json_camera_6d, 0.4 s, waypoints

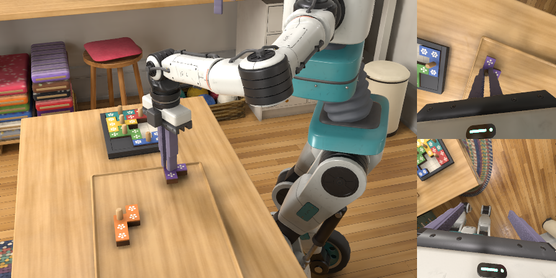R 51 -406 1558, 0 85 53, 32 -50 81, 128. L -95 58 1270, 0 85 53, 65 40 -64, 13. Base. Camera 767, 0 -85 -53
{"right": {"position": [0.051, -0.406, 1.558], "rotation": [-0.947, -0.168, 0.273, 0.321, -0.498, 0.806], "gripper": 0.128}, "left": {"position": [-0.095, 0.058, 1.270], "rotation": [0.758, -0.348, 0.552, 0.653, 0.400, -0.643], "gripper": 0.013}, "base": [0.000, 0.000, 0.000]}

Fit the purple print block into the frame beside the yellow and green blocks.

{"right": {"position": [0.051, -0.406, 1.558], "rotation": [-0.947, -0.169, 0.273, 0.320, -0.498, 0.806], "gripper": 0.128}, "left": {"position": [-0.100, 0.012, 1.255], "rotation": [0.677, -0.388, 0.625, 0.736, 0.357, -0.575], "gripper": 0.000}, "base": [0.000, 0.000, 0.000]}
